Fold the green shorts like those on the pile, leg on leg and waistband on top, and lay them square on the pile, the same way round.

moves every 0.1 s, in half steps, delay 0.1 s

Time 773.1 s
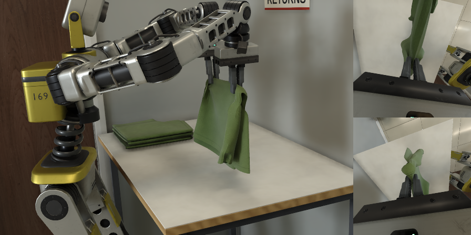C515 R537565565497599510404500472007e488533513 L525565607503599490404500472009e492521677

hold
hold
hold
hold
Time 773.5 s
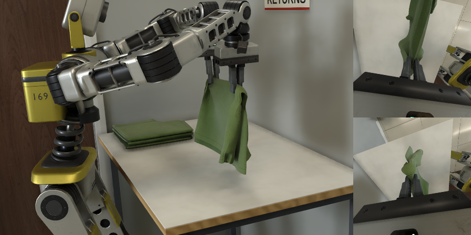C515 R537565565497599510404500472007e488533513 L525565607503599490404500472009e492521677

hold
hold
hold
hold
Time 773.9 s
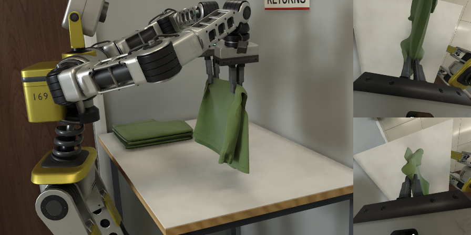C515 R537565565497599510404500472007e488533513 L525565607503599490404500472009e492521677

hold
hold
hold
hold
